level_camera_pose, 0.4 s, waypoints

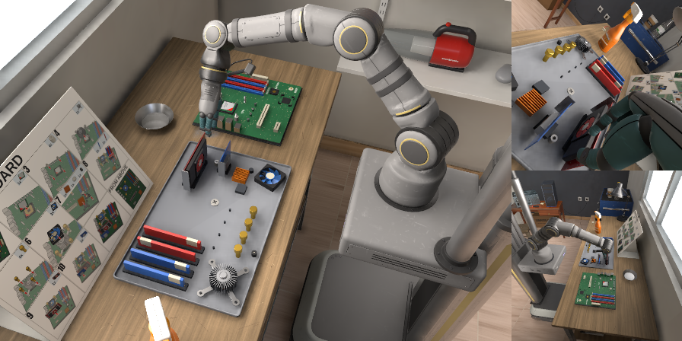R -79 818 836, 0 100 0, -31 0 -95, 11, tips 12 23 104, 13 56 105, 5 37 62. Base. Camera 926, 2 76 65, 100 -3 0
R480704459500600500469500405011t500500500i500500500m500500500 B500500500

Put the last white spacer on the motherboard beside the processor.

R483728453500600500470500405011t500501500
